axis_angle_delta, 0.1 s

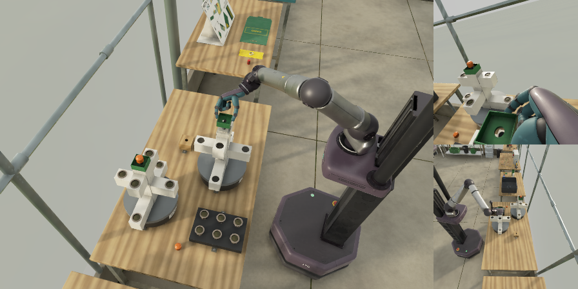R 599 147 413, -15 74 -65, 98 20 0, 37, tips 15 11 124, 15 79 125, 6 46 63, -10 43 56, -22 42 51. Base. Camera 270 1004 1359, 24 -58 -78, -91 -41 2

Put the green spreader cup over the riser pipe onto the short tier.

position: 0.0 -0.1 -2.6; rotation: 1.00 -0.03 0.00 0.4; gripper: 2.1; thumb: 0.1 1.0 -0.1; index: 0.1 -0.9 -0.1; middle: 0.0 0.0 0.0; ring: 0.0 -0.1 0.0; little: 0.0 0.0 0.0
base: 0.0 0.0 0.0
